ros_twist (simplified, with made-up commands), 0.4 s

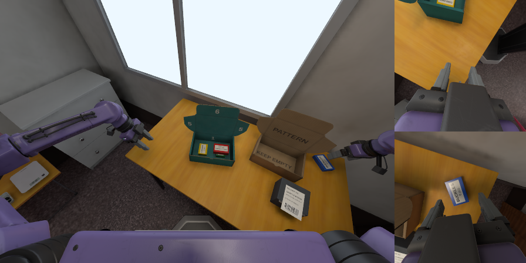R 431 -713 862, 23 0 -97, -5 -100 -1, 84. L 467 235 931, -5 -42 -91, -99 14 -1, 45. Base. Head 0 52. Camera 126 0 1456, 62 0 -79, 0 -100 0

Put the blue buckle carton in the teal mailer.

right_twist: {linear: {x: 0.000, y: 0.000, z: -0.005}, angular: {x: -0.01, y: 0.00, z: 0.00}}
right_gripper: {position: 0.084}
left_twist: {linear: {x: 0.000, y: 0.000, z: 0.000}, angular: {x: 0.00, y: 0.00, z: 0.00}}
left_gripper: {position: 0.045}
cmd_vel: {linear: {x: 0.000, y: 0.000}, angular: {z: 0.000}}
head: {pan: 0.00, tilt: 0.00}
